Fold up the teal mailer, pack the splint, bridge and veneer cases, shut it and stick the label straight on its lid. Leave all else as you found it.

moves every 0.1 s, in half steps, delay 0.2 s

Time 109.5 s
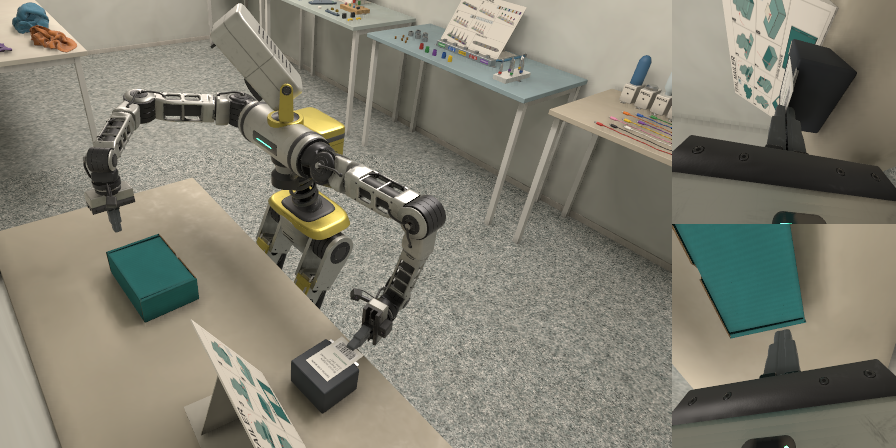C536 R363719533500600500422500437000e365659605 L523738452441506419504600504000e559663487

L516442513
L512432514
L492438518
L464450524
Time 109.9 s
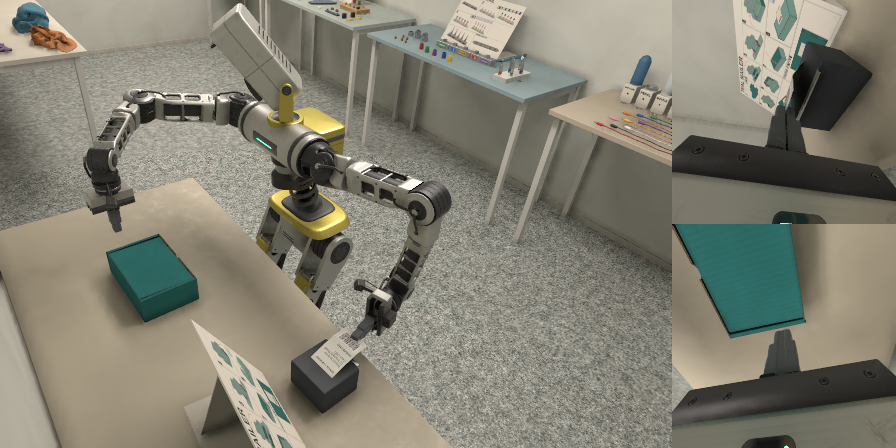C536 R363719533500600500422500437000e365659605 L525729454441507419505600505000e562655490

L427470528
L396490532
L379500533
L376502535500502500500
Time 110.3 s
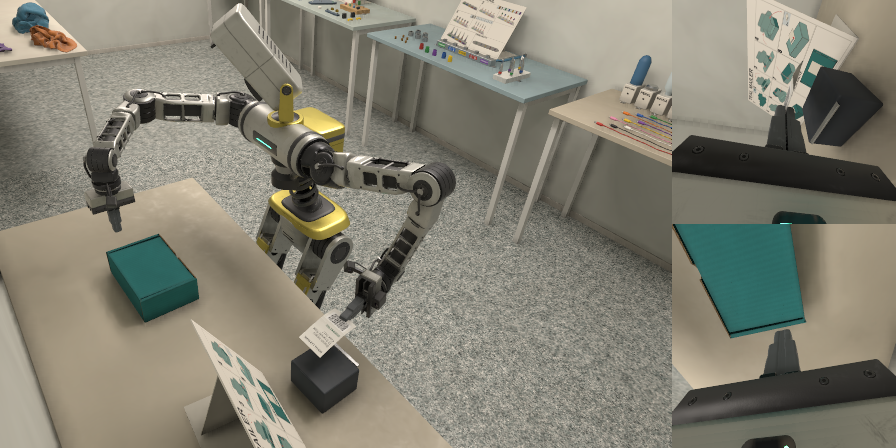C536 R363719533500600500422500437000e365659605 L515720459441507419505600505000e563646495

L376502535
L376502536
L376502536
L378502534
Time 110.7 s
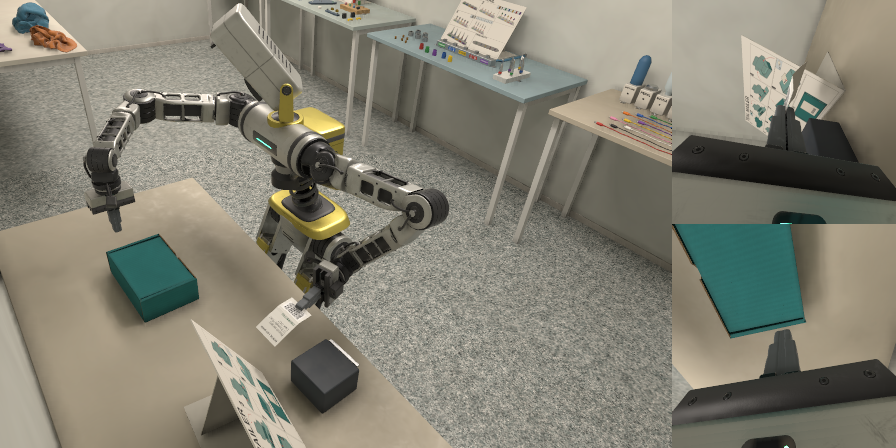C536 R363719533500600500422500437000e365659605 L488720467441506420505600505000e560658488

L378502536
L378502540e395606461
L382502545e378598473
L386502554500502500500e372592489
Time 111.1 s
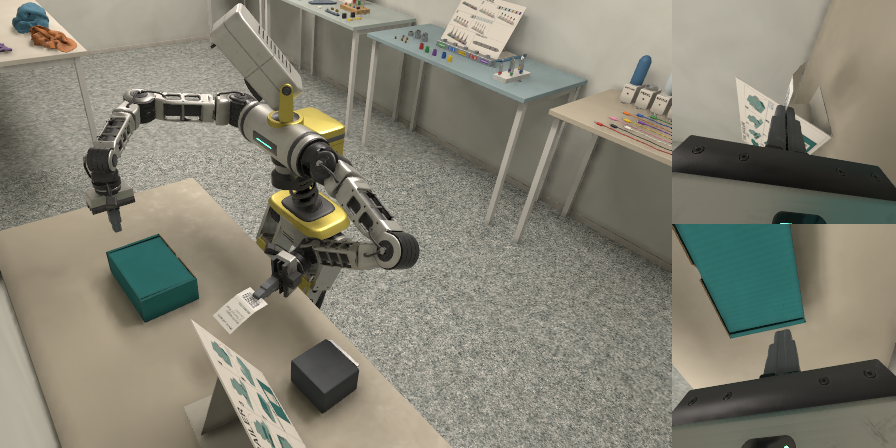C536 R363719533500600500422500437000e365659605 L461721475441506420505600505000e546682478

L391502565e376590509
L396502574e392600538
L401502580500502500500e413608567
L404504586501504502500e425608590
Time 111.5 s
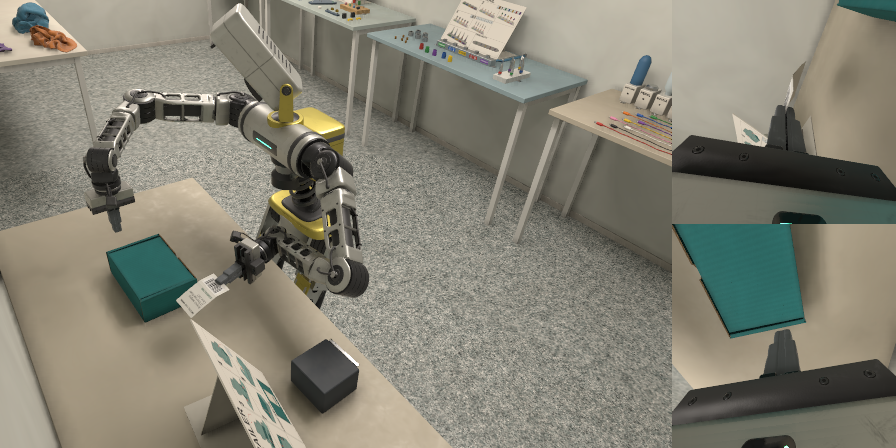C536 R363719533500600500422500437000e365659605 L434721489440506420505600504000e513708479

L405502589e433600608
L407502589e430580612
L407502589500504500500e427558611
L405502589e422536604
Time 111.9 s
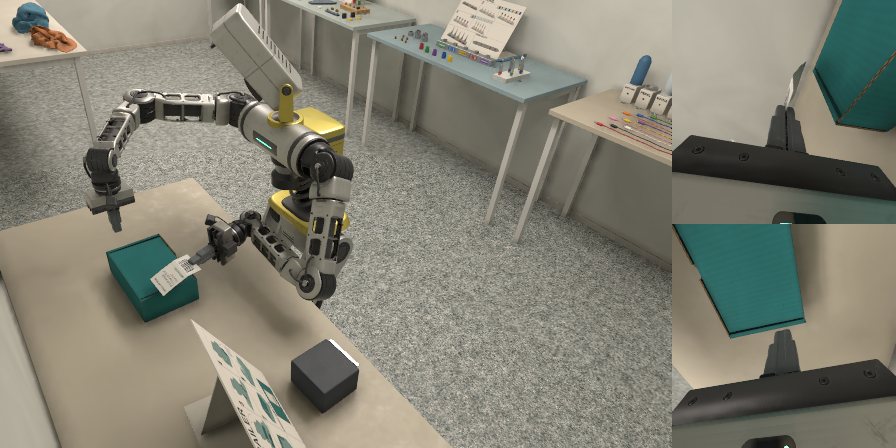C536 R363719533500600500422500437000e365659605 L417721506440507421504600505000e501725495

L405502589501504502500e415514592
L412502584501504502500e418498578
L444500554
L480500519
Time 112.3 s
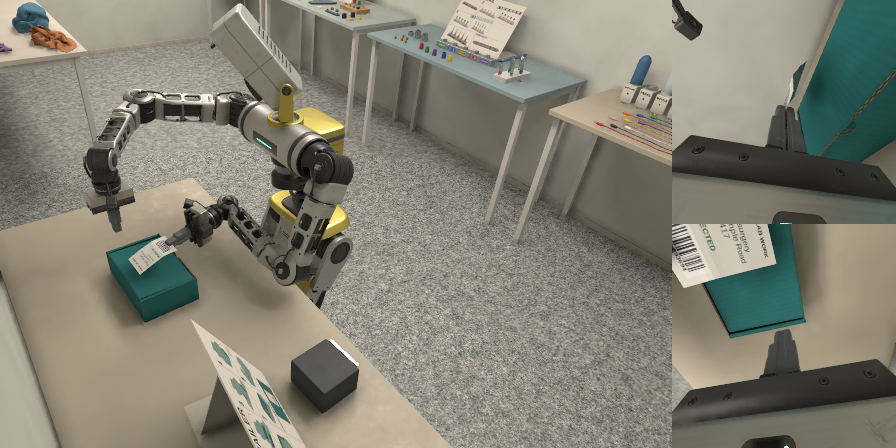C536 R363719533500600500422500437000e365659605 L394722527438507421504600506000e480733521

hold
hold
R527514465 L500516500500502500500
R554528432502500499500 L497530499500502500500
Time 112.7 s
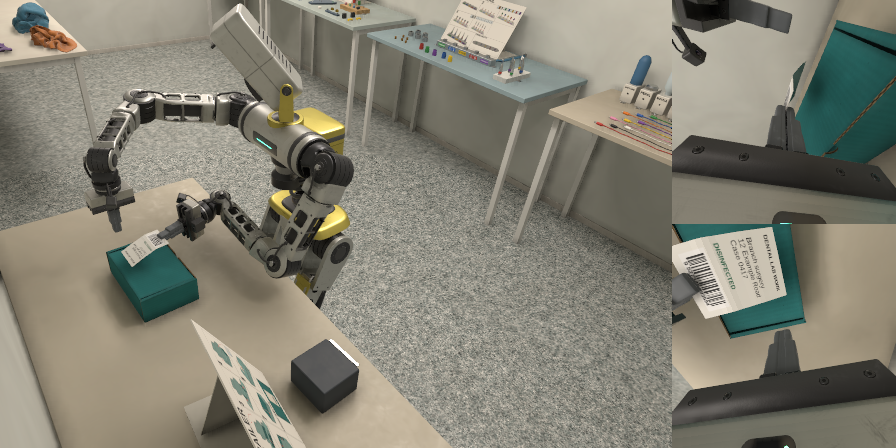C536 R363719533500600500422500437000e365659605 L392722529438507422504600506000e477732523

R563536422 L498536496500502500500
R550538434e534518430 L499536498500502500500
R531546461e523516456 L502534504
R514552486 L503530503
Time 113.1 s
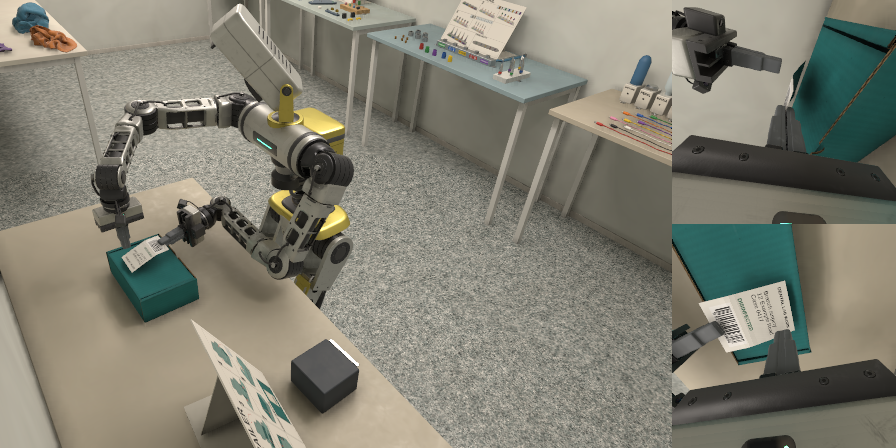C536 R373725520501600501422501437000e369662593 L392728529437507423504600505000e479733523

R501544497 L501518502
R500532500
R500524500
R500522500
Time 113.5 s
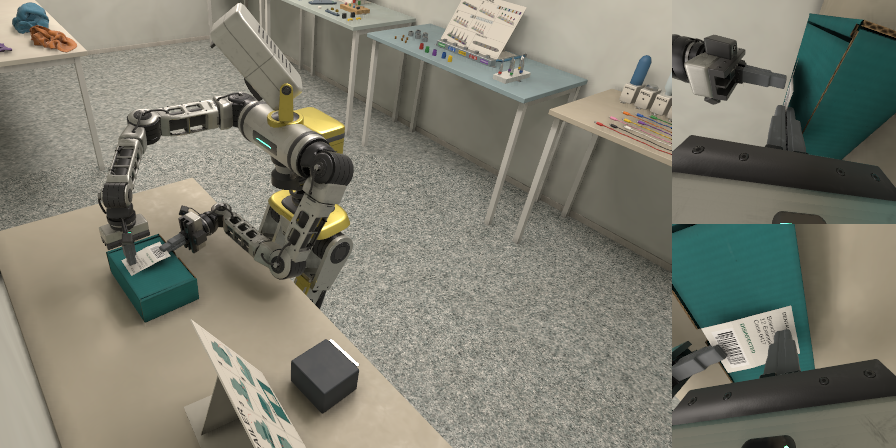C536 R375735516501600501422501437000e373667587 L392733529437507423504600505000e481734524

R500514500
hold
hold
hold
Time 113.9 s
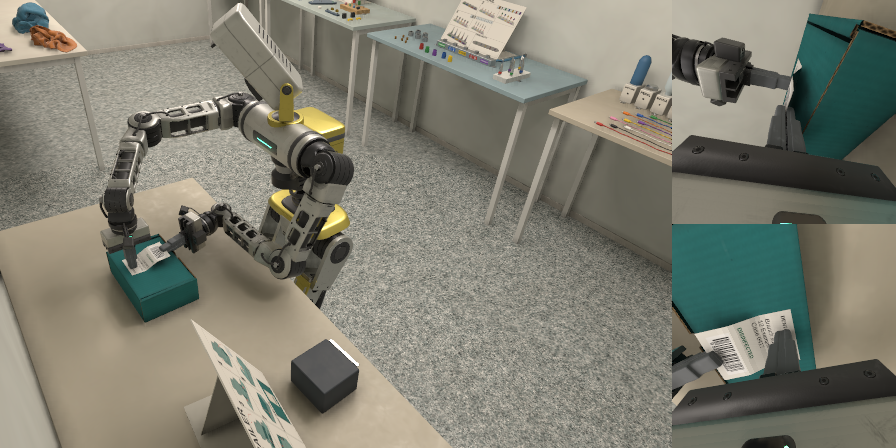C536 R375737516500600500422500437000e373668587 L392733529437507423505600505000e480734524

L500496500501500502510
R500508500500498500500 L500496500501500502509
L503496503500500500500
L516498517
L528496532
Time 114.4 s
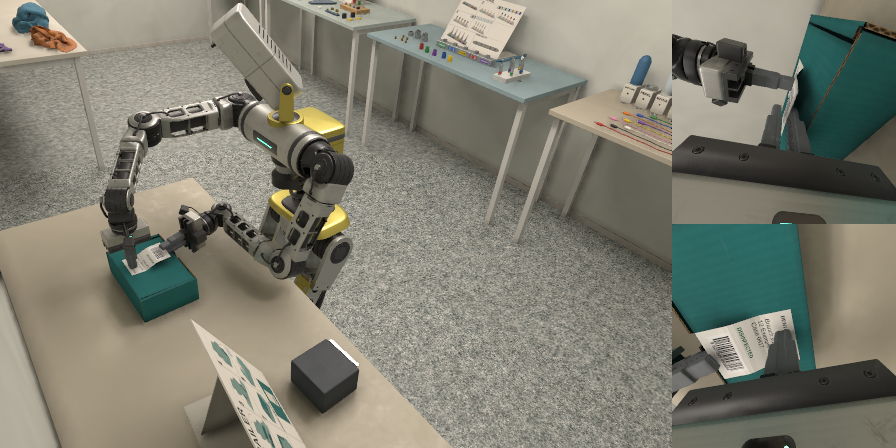C536 R375737516500600500423500437000e373668587 L392732529437507423504600505008e480734524

L537494526502502499500
R500506500 L543486504501506497509
R504494505 L548480465502510495500e547500441
R511480511 L551476429504514494507e563488411
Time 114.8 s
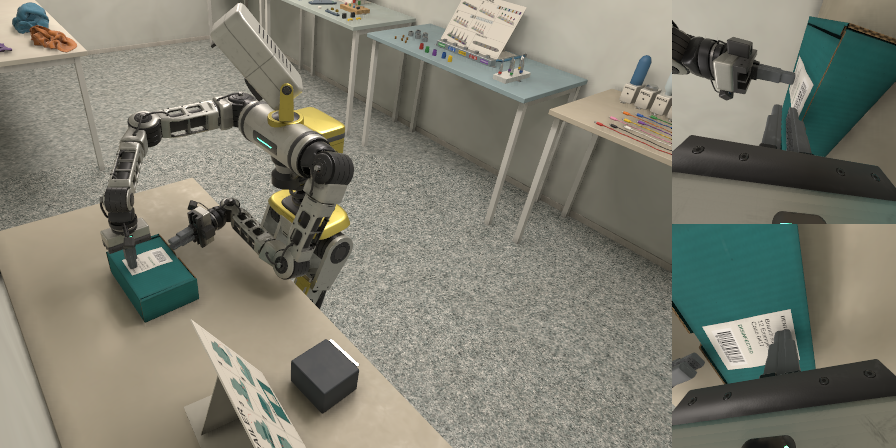C536 R375737516500600500423500437000e373668587 L400730534435508424505600506016e485735524

R526480522 L544476408504516494500e572476396
R539492531 L537482402504516494506e578462396
R534508529 L531484398503516492500
R521516519 L530484396503518492505
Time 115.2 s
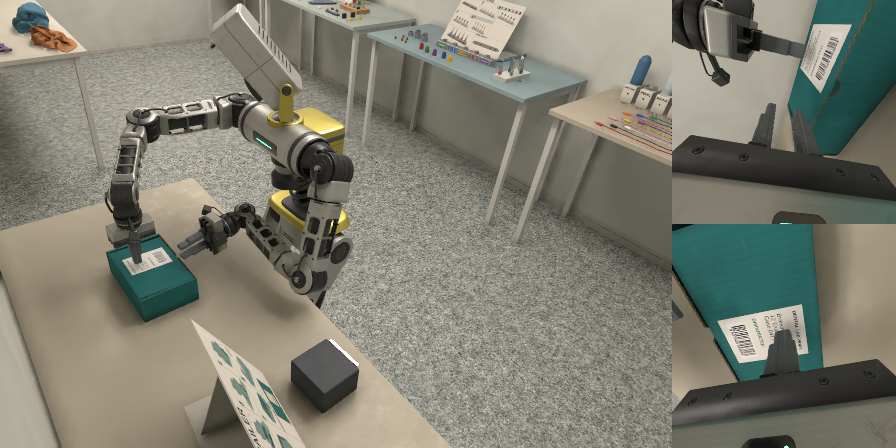C536 R381735521500600500423500437000e371666591 L409726516427514433511599508029e500731503

R512524508 L531484398503518492500
R503524503 L531486398504516494506
R501516502 L531486398504516494500
R501512502 L530488405503516492500
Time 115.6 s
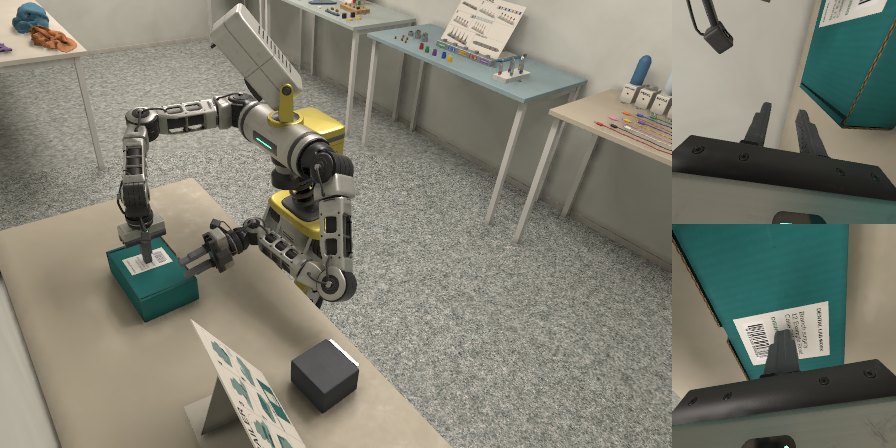C536 R384738523500600500423500437000e370668592 L416722494420520443518598509040e519714484

R501496502 L518492440502510495500
R501482502502500499531 L506498478
R500480500
R500488500 L500498500500500500500
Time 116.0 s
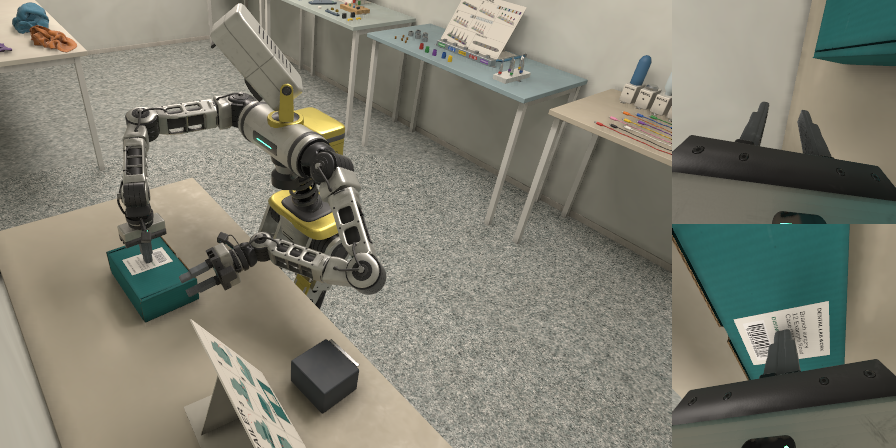C536 R384736523500600500423500437003e370667592 L420721481417524450522597509040e531700478

hold
R497500499500500500527
hold
hold
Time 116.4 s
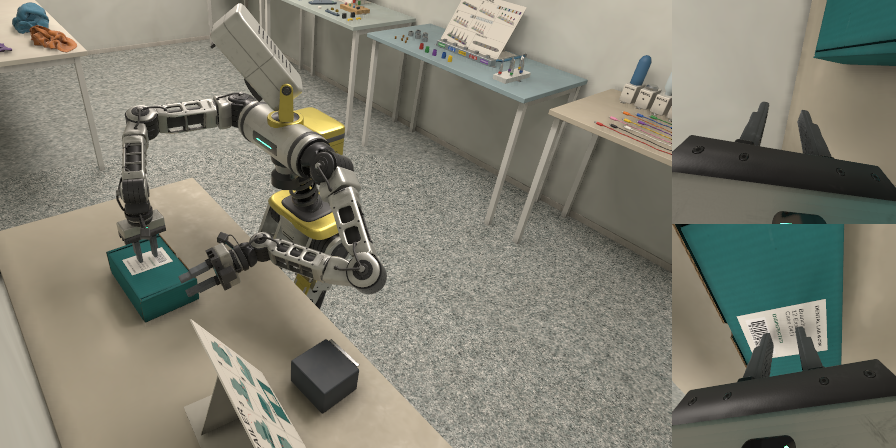C536 R384735523500600501423500437058e370666592 L420721481416524450522597509040e531700478

hold
R502502499500500500510
R502508499
R500514500
R498520501
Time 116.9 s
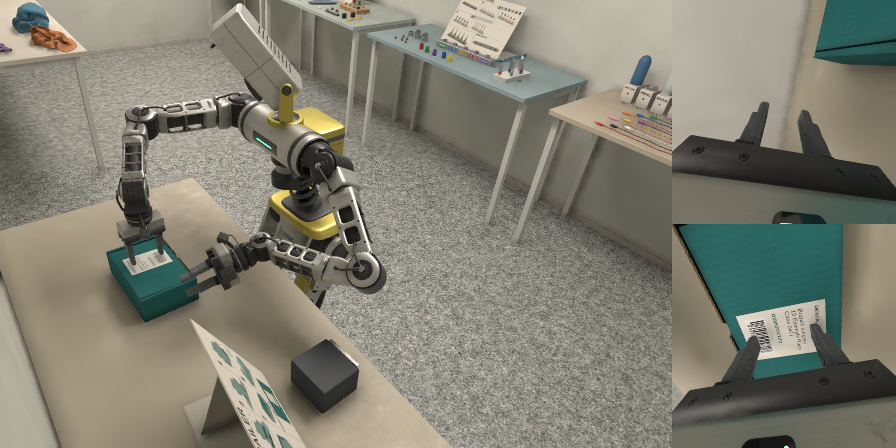C536 R384735523500600501423500437068e370666592 L420721481417524450522597509040e531700478

R500524500e502504495
R501518502e501502497 Le496494495
hold
R501516502
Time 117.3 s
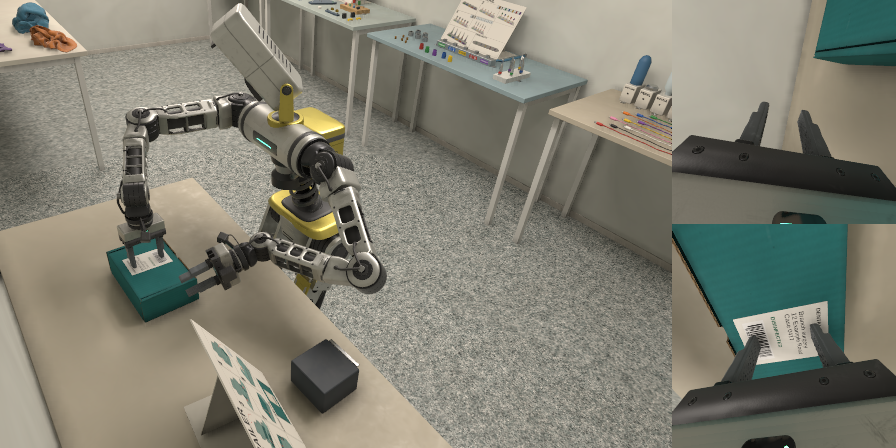C536 R383737523499600499423499437067e370667592 L420720481416523450522597509040e530700478

hold
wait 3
L497502497
hold
hold
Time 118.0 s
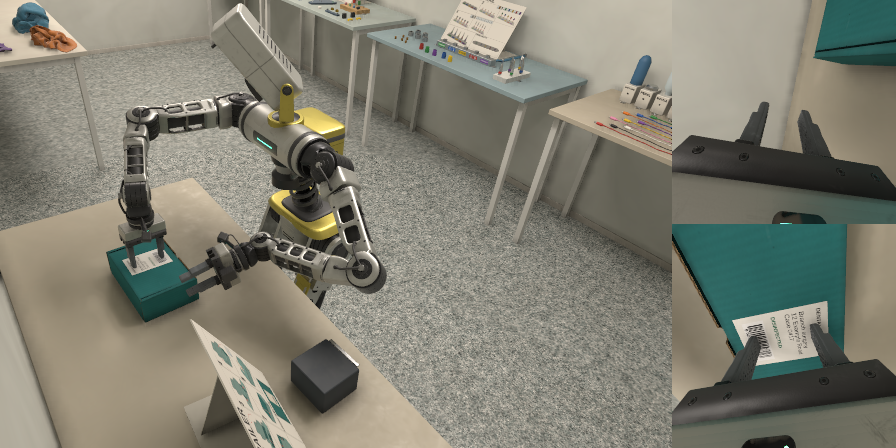C536 R383737523498600499423498437067e370667592 L420721481417523450522597509040e530699477

hold
R498470505503500497500
R490428513502500495504
R473410533497500493500
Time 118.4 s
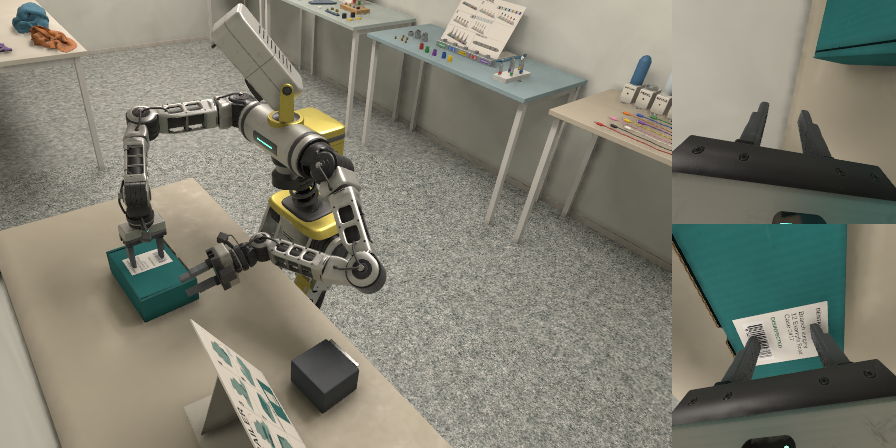C536 R384737523499600499423499437068e370667592 L420721481417523450522597509040e530700477

R455426558492500490505e470466584
R440440570489500489500
R436446576489500489504
R436446576490500491500
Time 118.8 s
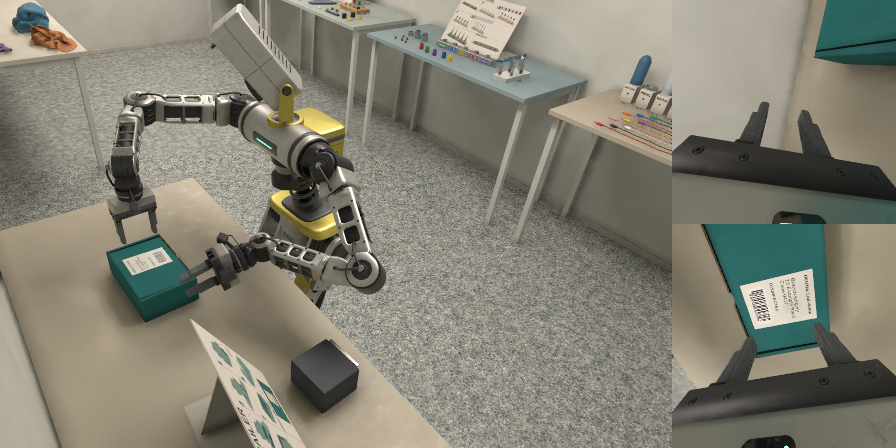C536 R376720532504600495422500437076e366660603 L419721481416523450522597509040e530700477

R441450572490500491500
R465470545493500494500
R487490516
hold
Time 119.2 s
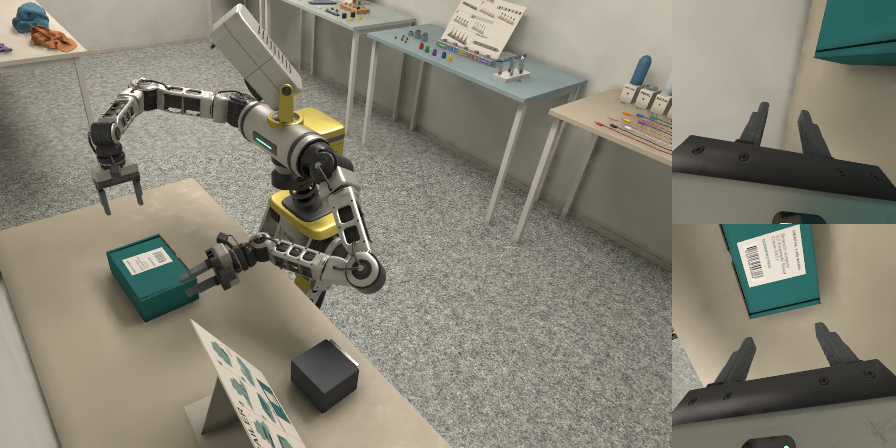C536 R364709548510599487422500437080e362658625 L419721481416523450522597509040e530699477

hold
hold
hold
hold
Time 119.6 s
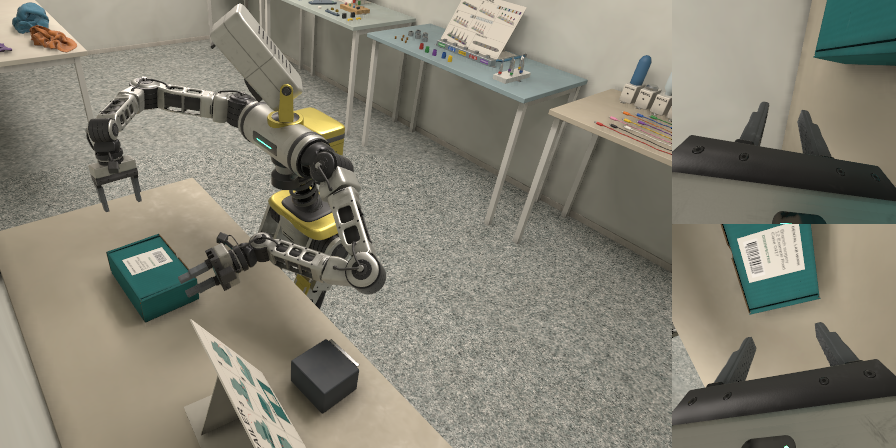C536 R363709549511599487422500437080e362658628 L419721481417524450522597509040e530700477

hold
hold
hold
hold
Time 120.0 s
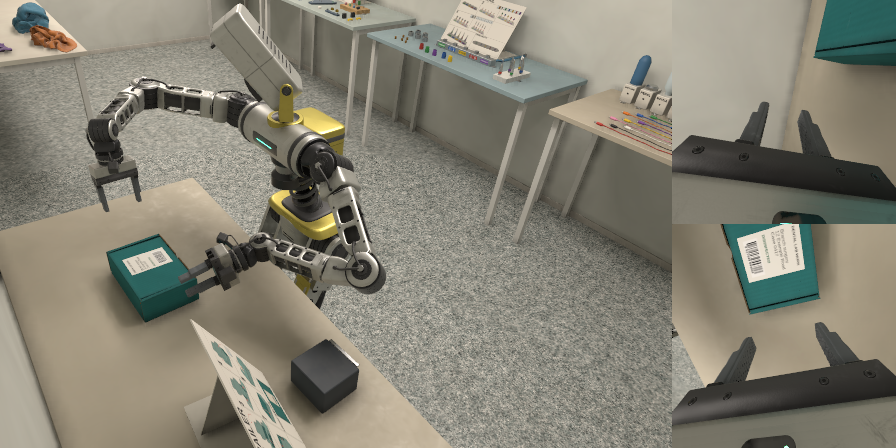C536 R363709548511599487422500437080e362658628 L419721481417524450522597509040e530700477

hold
hold
hold
hold
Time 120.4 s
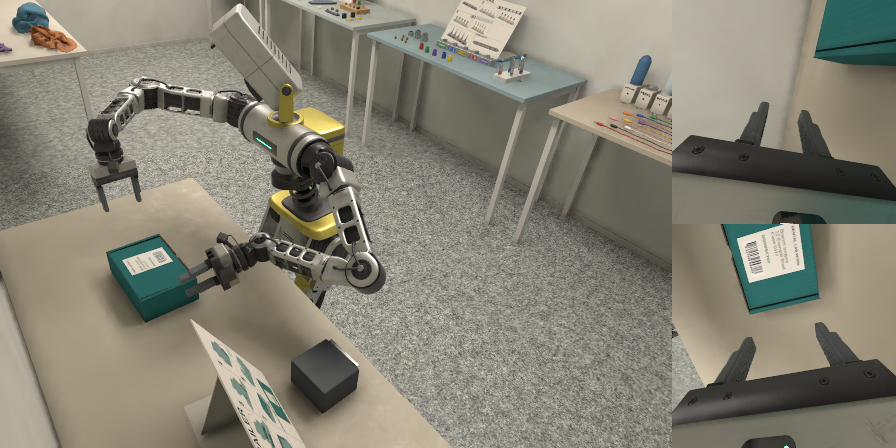C536 R363709548511599487422500437080e362658627 L419721481417524450522597509040e530700477

done
